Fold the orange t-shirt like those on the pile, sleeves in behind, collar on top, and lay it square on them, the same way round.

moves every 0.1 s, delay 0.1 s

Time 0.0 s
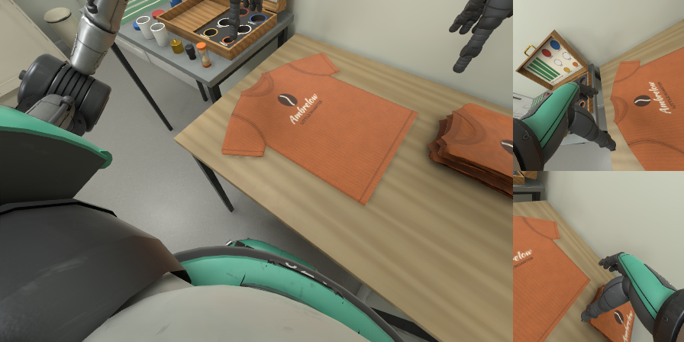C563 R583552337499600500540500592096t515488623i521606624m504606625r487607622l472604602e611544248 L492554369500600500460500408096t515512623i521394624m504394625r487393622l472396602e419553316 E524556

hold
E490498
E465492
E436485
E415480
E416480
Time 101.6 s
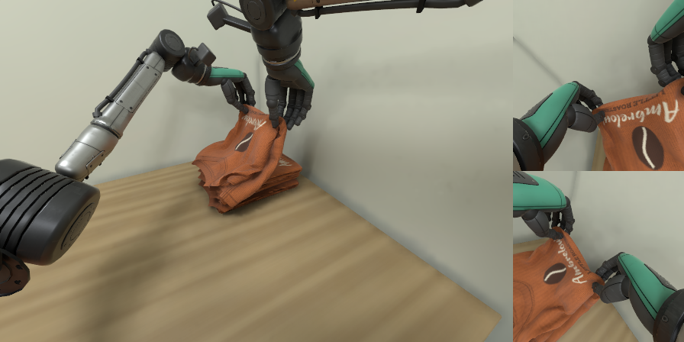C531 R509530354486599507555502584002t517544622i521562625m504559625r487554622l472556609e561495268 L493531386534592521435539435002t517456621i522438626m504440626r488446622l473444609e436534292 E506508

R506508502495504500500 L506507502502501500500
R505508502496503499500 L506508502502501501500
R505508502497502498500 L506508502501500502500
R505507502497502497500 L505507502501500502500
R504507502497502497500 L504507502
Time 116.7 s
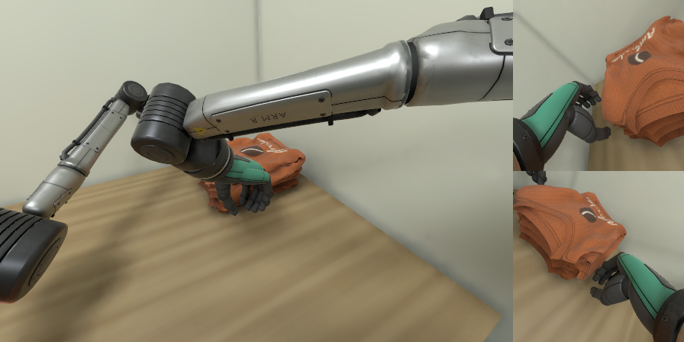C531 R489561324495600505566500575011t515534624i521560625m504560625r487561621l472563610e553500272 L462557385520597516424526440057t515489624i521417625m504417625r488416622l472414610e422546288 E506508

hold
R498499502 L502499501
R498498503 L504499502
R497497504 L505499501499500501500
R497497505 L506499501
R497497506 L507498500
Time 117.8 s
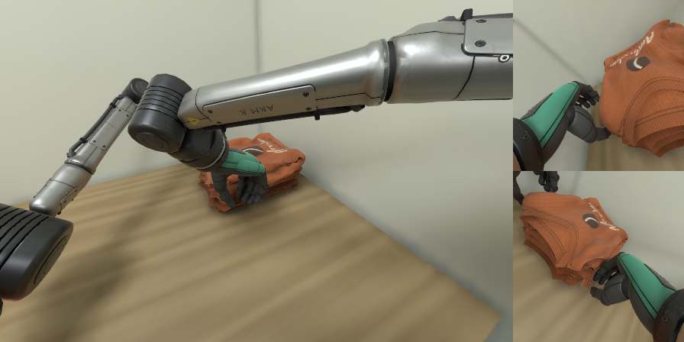C531 R487559327495600505567500575011t515534624i521560625m504560625r487561621l472563610e550501272 L466557385519597515424525440057t515489624i521417625m504417625r488416622l472414610e424546289 E506508

R498495505e499506503 L504499495t501501500
R498496503e498506503 L504499494
R498495503e500507503 L504499494t504501500
R498496503i501501501e500507503 L504499495499500500500t506501501
Ri501502501 L503500496t508501501
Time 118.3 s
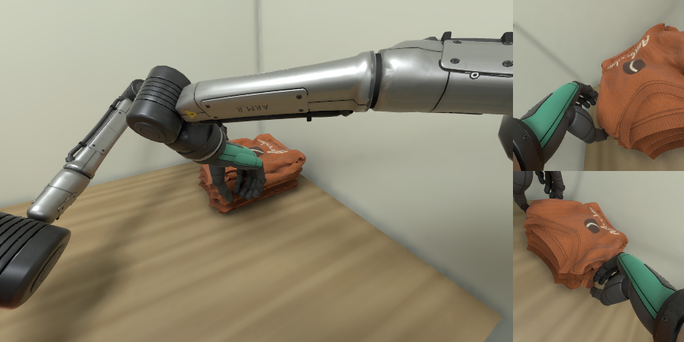C531 R486557330495600505566500575011t515534624i520559625m504560625r487561621l472563610e550505274 L467557383519597516424525440057t510489624i521417625m504417625r488416622l472414610e422548288 E506508

Lt510501501
Ri501504501 Lt512501501
Lt514501501
Ri501505501 L501500500t515501500
R501500497 L498500504t516501500
R503500493i502505502 L495500508500500499500t516501500
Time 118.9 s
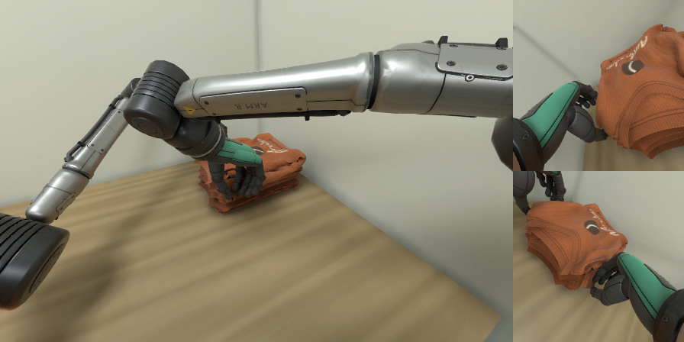C531 R486557330495600505567500575011t515534624i521558625m504560625r487561621l472563610e550505274 L467556382519597515424524440057t510489624i521417625m504417625r488416622l472414610e422548288 E506508

R505500491i502505502 L494499510t513501500
R505499490i501503501 L494498510501499499500
R504498491i499499499 L494495507501499499500t502500500
R503497493i499497499 L495492503501499499500t493499500
R502494496499499500500i499497499 L497486501501499499500t490499500
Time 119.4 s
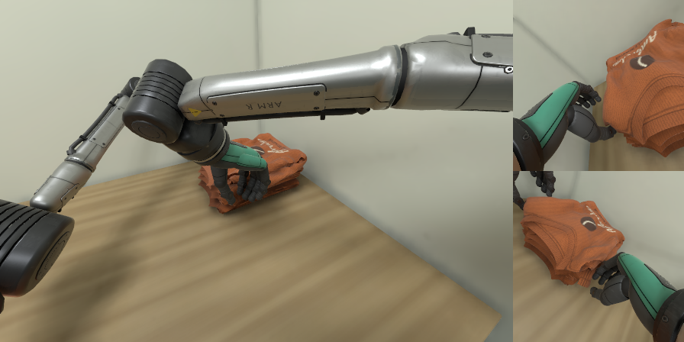C531 R488556325495600505566500575013t515534624i522563626m504560625r487561621l472563610e554504274 L465556386520597516424526440059t525491624i521417625m504417625r488416622l472414610e425544289 E506508

R501490498499498500500t500497500i499501500m500503500r500503500l501503500 L497481500501499499500
R500486498500498500500t500496500i500503500m500504500r500504500l501504500 L497476500501499498500
R500482498500498500500t500497500i500502500m500502500r500502500l500502500 L497475499
R499480498500498500500t500494500i500506500m500506500r500505500l500505500 L497475498500499499500t499500500
R499479498500498500500t500498500i500502500m500502500r500502500l500502500 L496476496500499499500t499502500i500498500m500498500r500498500l500498500e496486499
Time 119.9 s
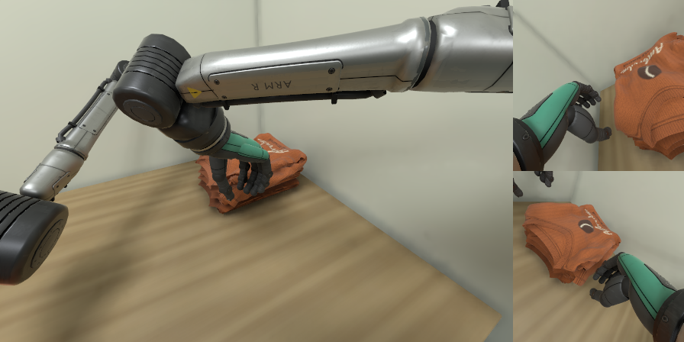C531 R488551324494600505564500577018t515530624i521563626m504563625r487564621l473566610e555502273 L463546386522596518426528439058t516490624i521417625m504417625r488416622l472414610e425539289 E506508

R498479498500497500500t500493500i500507500m500507500r500507500l500507500 L497476493500499499500
R498480497500496500500t500498500i500502500m500502500r500502500l500502500 L496477491499499499500i500498500m500498500r500498500
R498481497501495499500t500493500i500507500m500507500r500507500l500506500 L497478488t500503500i500497500m500497500r500497500l500498499
R498481497501494499500t500498500i500502500m500502500r500502500l500502500 L497478486499499499500t500502500
R498481497501494500500t500493500i500506500m500506500r500506500l500507499 L497481485t500504500i500496500m500496500r500496500l500497499
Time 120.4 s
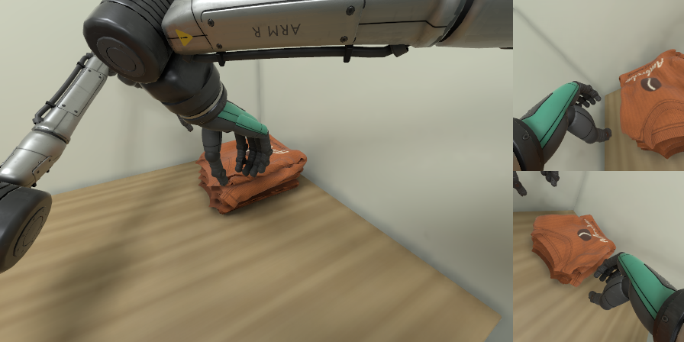C531 R488541322494600505559499580031t515524624i521570626m504570625r487571621l472572610e556498270 L462534383523596517427529438063t515492624i521414625m504414625r487414622l472412609e422535289 E506508

R498481496501494500500t500498500i500501500m500501500r500502500l500502499 L497483484499499499500t500502500i500498500m500498500r500498500l501500500
R497482495502494500500t500493500i500506500m500506500r500506500l500506500 L497486484498499500500t500505500i500495500m500495500r500496500l501498500
R496483495502494500500t500498500i500502500m500502500r500502500l500501500 L496487484498499501500t500502500i500498500m500498500r500498500l500499500
R495484495501494500500t500494500i500507500m500507500r500506500l500506500 L497488483498499501500t500505500i500495500m500495500r500495499l499495498
R495484495501494500500t500498500i500502500m500502500r500502500l500501500 L496489482497499501500t500503500i500498500m500498500r500498499
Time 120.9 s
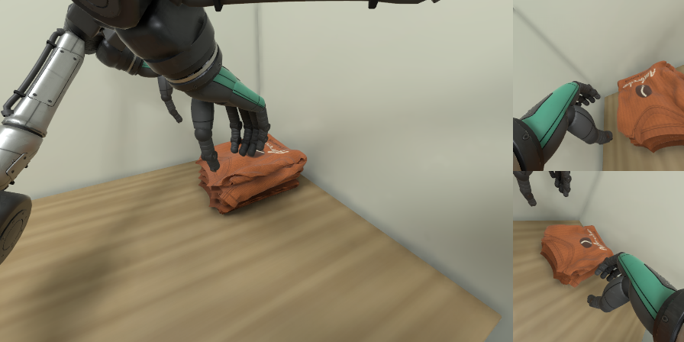C531 R486531320494600507550497586045t515517624i521577626m504577625r487578621l472580609e557494268 L460525374523596516429528436074t515497624i521409625m504409625r487409622l473408608e417535287 E506508

R495486494501493500500t500494500i500506500m500506500r500506500l500506500 L496490482497498501500t500505500i500495500m500495500r500495500l500495498
R495487493502492499500t501498500i500501500m500501500r500502500l500502500 L496490482t500502500i500498500m500498500r500498500l500496498
R495488492502493499500t501493500i500506500m500506500r500507500l500507500 L496492481498499501500t500505500i500495500m500495500r500495500l499494497
R495488491501493500500t500498500i500502500m500502500r500502500l500502500 L496493481498499501500t500503500i500498500m500497500r500497500
R495489491501493500500t500493500i500507500m500507500r500506500l500505499 L497494481498499501500t500505500i500495500m500495500r500495500l500496498
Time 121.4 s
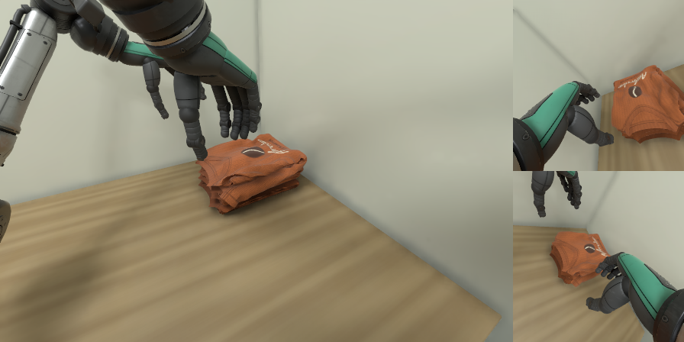C531 R484524317494599509539494592057t515511625i521583626m504583625r487584622l472587609e558492266 L458520365521597513430525433085t515503624i521403626m504404625r487403622l472403606e412536285 E506508

R495491491501494500500t500498500i500502500m500502500r500502500l501501500 L497495482498499500500t500502500i500498500m500497500r500497500l501500500
R494492491501495499500t500493500i500507500m500507500r500507500l500507497 L497496483498499500500t500504499i500496499m500495499r500495500l500498499
R494492492501495499500t500497500i500503500m500503500r500503500l500503499 L497496484m500497500r500497500
R495493492501495500500t500492500i500508500m500508500r500507500l500507497 L497497485498500501500t500505499i500496499m500495500r500495500l500496498
R496495493501496500500t500489500i500511500m500511500r500510500l500509496 L497499487r500497500
